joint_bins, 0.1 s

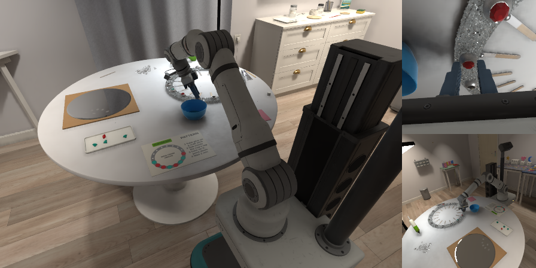R joints 89 44 69 -23 78 -58, -17 -622 39, -38 17 -91, -41 -91 0, 24. Torso joints 270. Base. Camera 376 273 557, -33 -72 -62, -90 43 -2

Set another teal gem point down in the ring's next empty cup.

125 124 127 130 133 132 55 128 128 128 128
